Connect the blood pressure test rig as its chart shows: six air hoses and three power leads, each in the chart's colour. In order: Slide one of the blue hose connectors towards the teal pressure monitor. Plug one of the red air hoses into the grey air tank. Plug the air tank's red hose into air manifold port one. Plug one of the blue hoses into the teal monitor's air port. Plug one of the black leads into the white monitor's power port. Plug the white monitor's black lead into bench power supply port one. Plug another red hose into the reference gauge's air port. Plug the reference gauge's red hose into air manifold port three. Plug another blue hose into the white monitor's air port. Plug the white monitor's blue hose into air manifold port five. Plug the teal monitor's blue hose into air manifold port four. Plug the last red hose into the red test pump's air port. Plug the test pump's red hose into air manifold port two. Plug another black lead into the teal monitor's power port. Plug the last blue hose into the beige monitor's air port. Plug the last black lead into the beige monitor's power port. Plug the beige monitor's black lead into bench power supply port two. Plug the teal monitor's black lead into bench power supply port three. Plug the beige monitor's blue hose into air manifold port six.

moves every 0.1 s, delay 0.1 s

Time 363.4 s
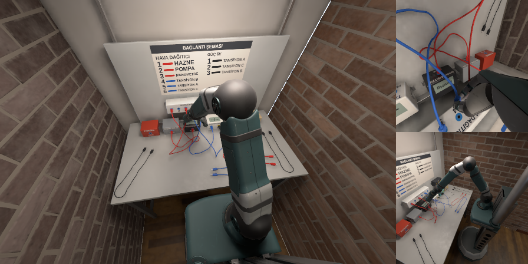C550 R491658417532547582416554501000t515537624i516559625m506545563e520555315 E493550

R497503508
hold
Rt502523490i504476490
hold
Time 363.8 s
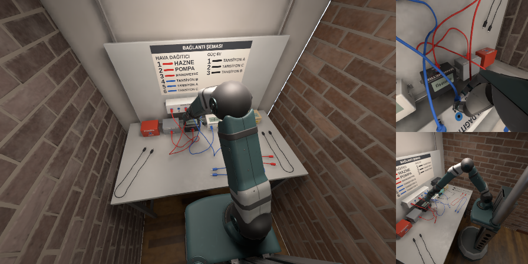C550 R490659419532547582416554501000t515537624i516559625m506545563e519556317 E493550

hold
hold
hold
R499499500
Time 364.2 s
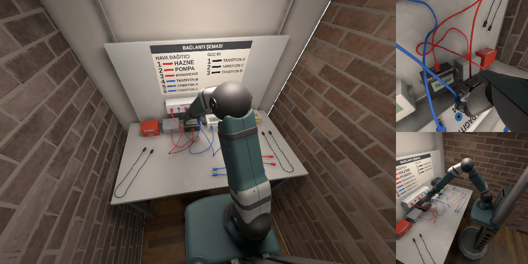C550 R490659419531547582416554501000t511539623i522559626m506545563e519556317 E493550

hold
hold
hold
hold
